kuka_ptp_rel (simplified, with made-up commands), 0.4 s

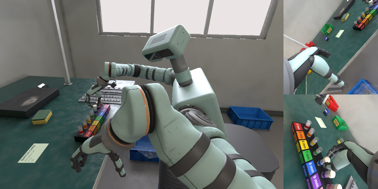R joints 105 47 -55 105 94 -96 76, 599 4 86, 0 1 -100, 84 54 0, 20, tips 13 23 105, 20 55 105, 5 56 106. L joints -44 74 107 128 139 -103 53, 355 434 193, 0 0 -100, -100 0 0, 81, tips 13 10 103, 18 -89 104, 3 -90 105. Torso joints 49. Base. Camera 224 648 494, 17 -88 -44, -98 -19 1

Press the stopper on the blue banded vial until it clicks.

R: PTP_REL {A1 2.23, A2 -1.72, A3 -0.35, A4 -4.50, A5 3.10, A6 -1.35, A7 -1.66}
R: GRIP(26.5)
R: SET_thumb({thumb_x 0.0, thumb_y -1.3, thumb_z 0.0})
R: SET_index({index_x -0.1, index_y 3.6, index_z -0.1})
R: SET_middle({middle_x 0.0, middle_y 2.7, middle_z 0.0})
